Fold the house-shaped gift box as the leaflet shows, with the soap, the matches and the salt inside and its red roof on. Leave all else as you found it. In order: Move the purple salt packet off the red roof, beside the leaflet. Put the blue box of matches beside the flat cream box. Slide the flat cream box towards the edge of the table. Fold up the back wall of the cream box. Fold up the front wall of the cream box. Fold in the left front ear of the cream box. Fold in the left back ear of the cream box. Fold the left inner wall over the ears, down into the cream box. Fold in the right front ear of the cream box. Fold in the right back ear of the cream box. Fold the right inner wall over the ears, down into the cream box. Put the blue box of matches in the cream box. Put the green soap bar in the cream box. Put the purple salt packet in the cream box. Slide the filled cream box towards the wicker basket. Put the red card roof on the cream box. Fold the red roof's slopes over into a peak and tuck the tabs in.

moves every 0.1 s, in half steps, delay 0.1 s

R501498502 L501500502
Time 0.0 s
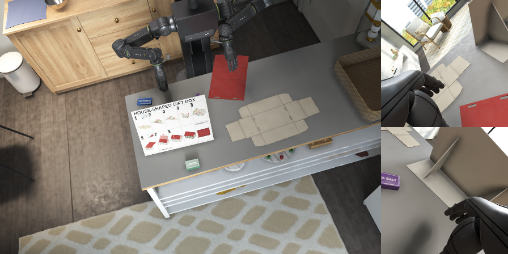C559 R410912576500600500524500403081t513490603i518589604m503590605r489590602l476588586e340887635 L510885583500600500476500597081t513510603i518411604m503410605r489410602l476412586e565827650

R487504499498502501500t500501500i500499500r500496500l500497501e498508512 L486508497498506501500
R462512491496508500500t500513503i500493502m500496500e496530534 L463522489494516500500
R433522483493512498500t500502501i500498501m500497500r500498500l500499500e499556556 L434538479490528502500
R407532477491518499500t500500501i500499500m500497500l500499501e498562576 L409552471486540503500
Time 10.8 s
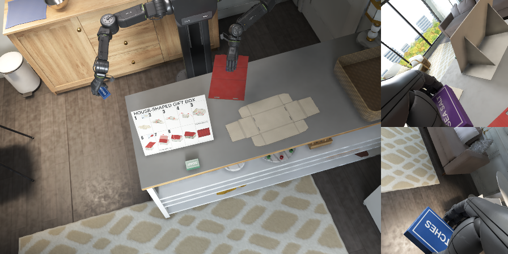C559 R320887552502597524424517438047t513507604i517567605m503567605r489566602l476563592e340833632 L511878574497599487524514596065t514500605i517422606m503422605r489422602l477427592e577817646

R501434504e501432497 L501436502e499436498
R501442504e502434495 L501442502e499440496
R501454504e502440495 L501454502e499450496
R501468504e502458495 L503468503e499464496
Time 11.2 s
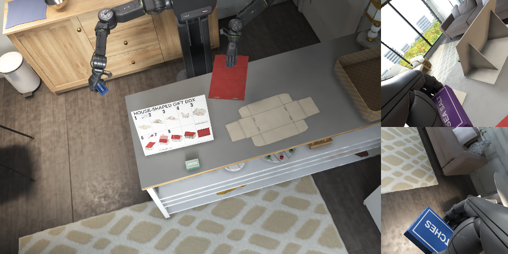C559 R320878552502597524424517438047t513507604i517567605m503567605r489566602l476563592e340823632 L511869574496599487524514596065t513500604i517423606m503422605r490422602l477427592e577807646

Re502476495
hold
hold
hold
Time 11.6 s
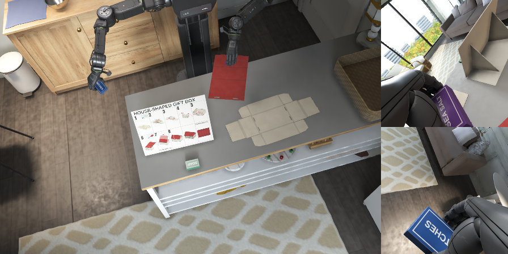C559 R320875552502597524424517438047t513507604i517567605m503567605r489566602l476563592e340818632 L511866574497599487524514596065t513500604i517423606m503422605r490422602l477427592e577803645

B500499500
L501498502 B499495501
Lt498487501m501504500 B498488501
Rt499513499r501498500 B497480502
R496500501 B496473502
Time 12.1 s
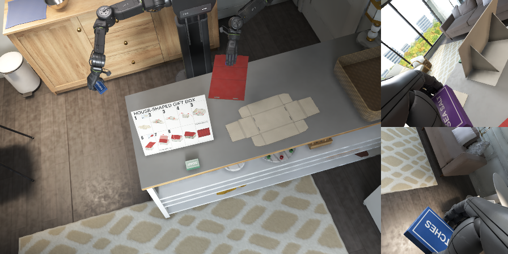C559 R319875552502597524424517438047t513507604i517567605m503567605r489566602l476563592e338819632 L510866574496599487524514596065t513500604i517423606m503422605r490422602l477427592e575803645

B495466503
B493460504
B493454505
B492450505
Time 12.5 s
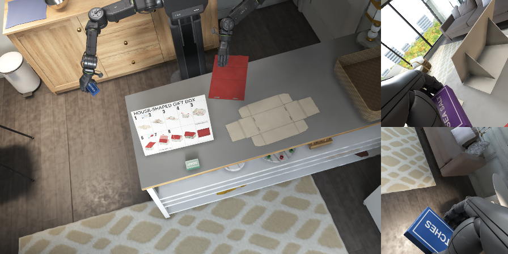C559 R304875549502597524424517437047t513507604i517566605m503567605r490566602l476563592e321818628 L495866573497599487523514596065t512501605i517423606m504422605r490422602l477427592e558803645

Lt501486500i500506500r500503501 B492445505
B490441506
B490437506
Lr500501500 B490435506
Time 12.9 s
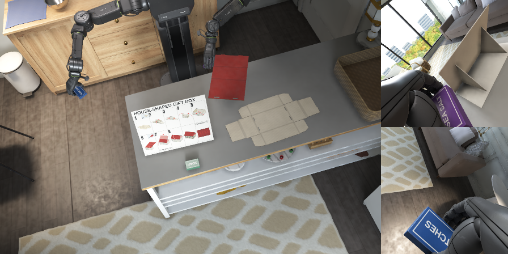C559 R286875545501597524425517436047t513507604i517566605m503567605r490566602l476563592e304818625 L477866572497599487521514597065t513500604i517423606m504422605r490422602l477427592e541803645

B490433506
B489432507
B489431507
B490431507
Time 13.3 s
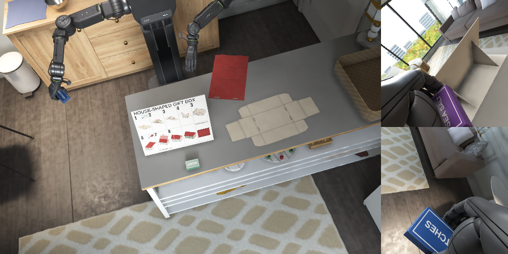C559 R258875538501597524427517434047t513507604i517566605m503567605r490566602l476563592e271818618 L448866569497599487519514597065t513500604i517422605m504422605r490422602l477427592e507803644

B490432506
B490435506
B490438506
B491441506
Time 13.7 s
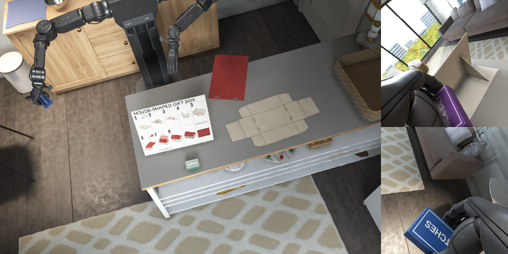C559 R235875533501597524428517433047t513507604i517566605m503567605r490566602l476563592e251818614 L425866567497599487518514597065t513500604i517422605m504422605r490422602l477427592e487803642

L504498505 B491445505
R501496504 B492450505
B493455505
B494461504
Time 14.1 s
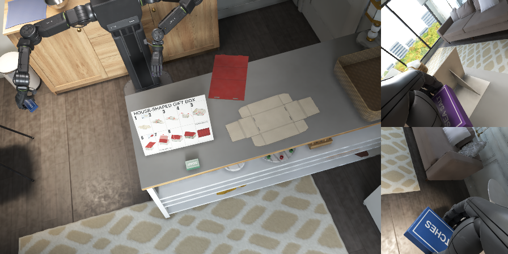C559 R215875527500597524429517432047t513507604i517566605m503567605r490566602l476563592e229818609 L404866565498599487516514598065t513500604i517422605m504422605r490422602l477427592e465803641

B495467503
B496474502
B497481502
B498488501
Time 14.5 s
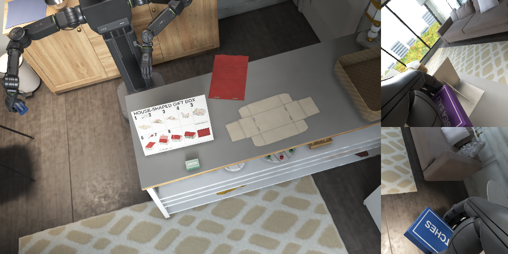C559 R202875524500597524429517431047t513507604i517566605m503567605r490566602l476563592e216818605 L391866563498599487515514598065t513500604i517422605m504422605r490422602l477427592e451803640

B499494501
B500496504
B500493510
B499487517
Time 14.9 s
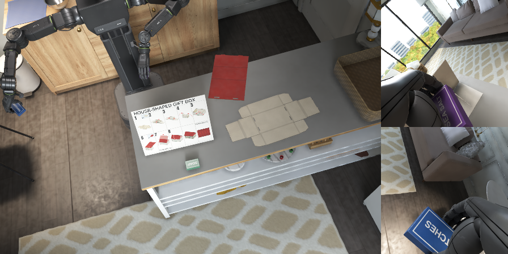C559 R200875522500597524430517431047t513507604i517566605m503567605r490566602l476563592e213818604 L389866563498599487515514598065t513500604i517422605m504422605r490422602l477427592e448803640

B499480524
B499474531
B499469538
Ri501493500r499498500 B499464544
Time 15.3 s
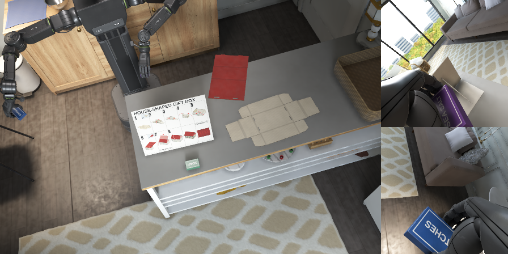C559 R203875513498597524434517427047t513507604i517566605m503567605r490566602l476563592e210818595 L389866565498599486509514599065t513500604i517422605m504422605r490422602l477427592e443803645

B499459551
B499455557
B499451562
B500446567
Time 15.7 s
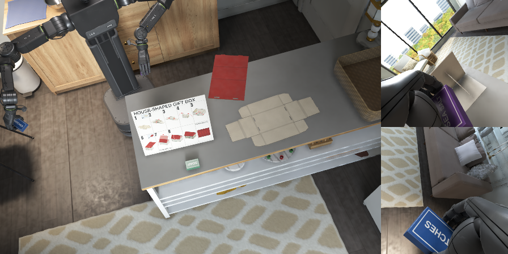C559 R211875492495597524445517418047t513507604i518567606m503567605r489566602l476563592e207818574 L388866569500599486495514599065t513500604i517422605m504422605r490422602l477427592e430803657

B500442572
B500439576
B500437579
B501435581
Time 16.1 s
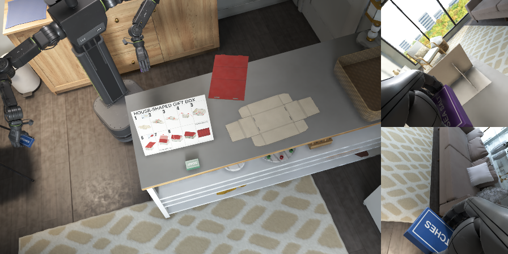C559 R231875460490597522465517408047t513507604i518567606m503567605r489566602l476563592e209818535 L385866576504599487472514595065t513500604i517422605m504422605r490422602l477427592e403803672

B501433584
B501431586
B501430587
B501430587
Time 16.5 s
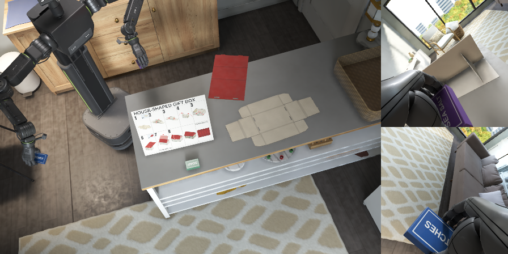C559 R255875437485597519486517403047t513507604i518567606m503567605r489566602l476563592e216818509 L381866582506599488453514587065t513500604i517422605m504422605r490422602l477427592e382803679

Lt500487501m499504500 B501430587
B501431587
B501432586
B501433584
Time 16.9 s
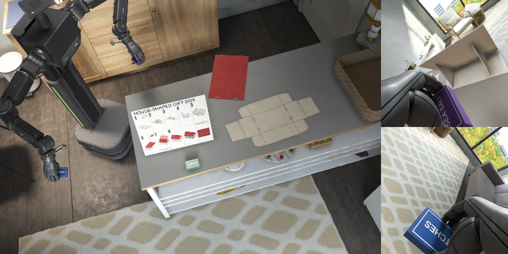C559 R289875415481597515510517402047t513507604i518567606m503567605r489566602l476563592e233818476 L375866588509599490433514573065t513500605i517422605m503422605r490422602l477427592e353803682

B500435581
B500438577
B500441573
B500444569
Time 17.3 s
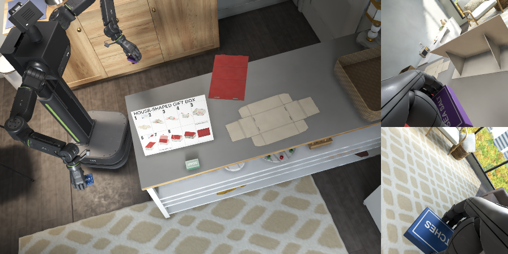C559 R324875404478597510532517407047t513507604i518567606m503567605r489566602l476563592e256818450 L369866591511599492418514555065t513500605i517422605m503422605r490422602l477427592e325803678

B500448565
B500452560
B500457554
B499462548
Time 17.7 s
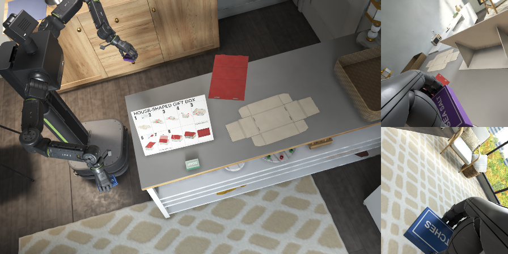C559 R355875400476597506549517415047t513507604i518567606m503567605r489566602l476563592e279818434 L363866593512599494409514539065t513500605i517422605m503422605r490422602l477427592e303803670

B499467542
B499472535
B499477528
B499483521
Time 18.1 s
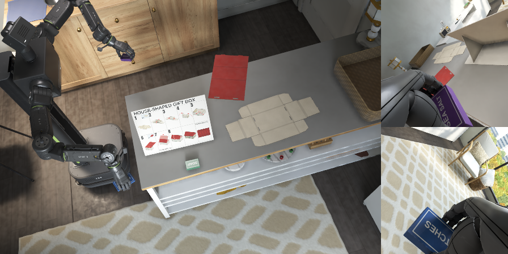C559 R375875402476597503560517422047t513507604i518567606m503567605r489566602l476563592e296818425 L359866594513599496405514527065t513500605i517422605m503422605r490422602l477427592e290803663

B499489514
B500495507
B499497503
B498495503
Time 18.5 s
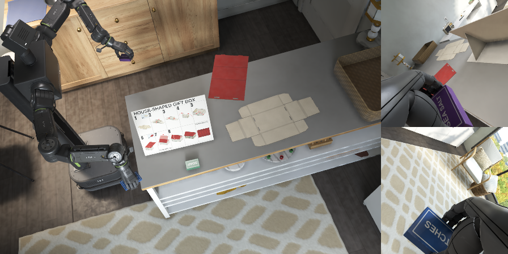C559 R382875403476597502563517424047t513507604i518567606m503567605r489566602l476563592e302818422 L358866594513599497404514523065t513500605i517422605m503422605r490422602l477427592e286803660

B497491505
B496486508
B494481510
B492476513
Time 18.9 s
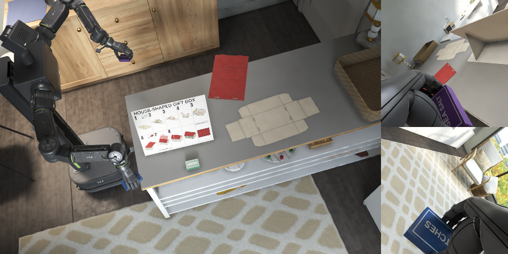C559 R384875401476597501564517425047t513507604i518567606m503567605r489566602l476563592e304818418 L356866592513599497403514521065t513500605i517422605m503422605r490422602l477427592e283803655

Rt501513499i499493499m500497500r501498500 B491472515
B490468518
Lt499487500i501507500m501504499 B489465520
B488461523
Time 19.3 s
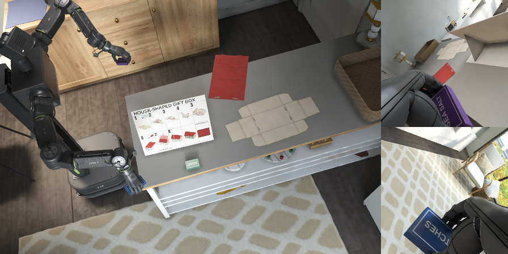C559 R389875396476597500567517428047t513507604i517567606m503567605r490566602l476563592e307818411 L354866586513599497403514518065t513500605i517422605m503422605r490422602l477427592e279803647

B487457524
B485453526
B484449528
B483446531
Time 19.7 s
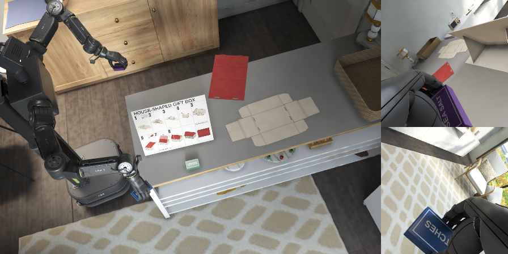C559 R397875388476597499572517433047t513507604i517567605m503567605r490566602l476563592e315818398 L350866575514599498402514511065t512500604i518423605m504422605r490422602l477427592e271803631

B483443532
B482441533
B482438535
B481435538
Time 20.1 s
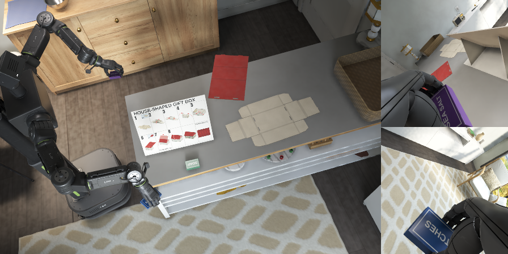C559 R411875377476597496578517439047t513507604i517567605m503567605r490566602l476563592e329819376 L346866559514599499401514502065t512500604i518423605m504422605r490422602l477427592e261803604

B479427546
Lt501487501i499507501m500504500 B476426543
B475427539
B476428536
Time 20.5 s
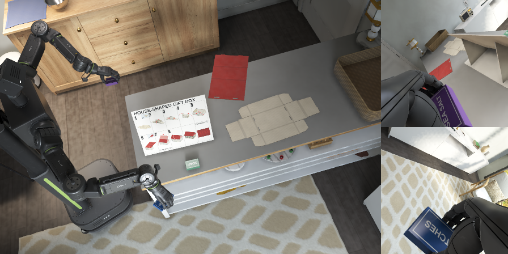C559 R423872373478597494584516448047t513507604i517567605m503567605r490566602l476563592e342821362 L339865547515599500402515491065t512500604i518423605m504422605r490422602l477427592e256801582

Rt499513499 B480429538
B483429539
R520516513 B483429540
R502508506501500504500 B481429542
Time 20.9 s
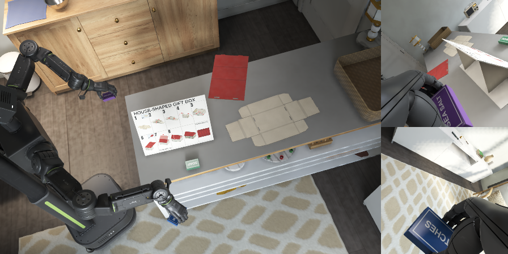C559 R443874359478597491589516457047t513507604i517567605m503567606r490566602l476563592e364817346 L342866523513599502403513481065t513500605i518422605m504422605r490422602l477427592e257802551

B481425547
R467480483 B480428542
R481486484501500497500 B478432536
R498496494 L507508495 B477434534
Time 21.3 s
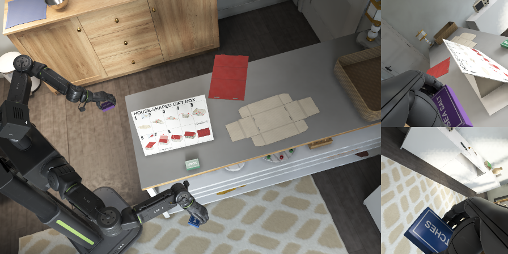C559 R463875356478597489593518469047t513507604i517567605m503567606r490566602l476563592e383822327 L341865506514599504406515469065t513500605i518422605m504422605r490422602l477427592e248802523

B477432535
L505524539 B480434536
B484438537
B484440535
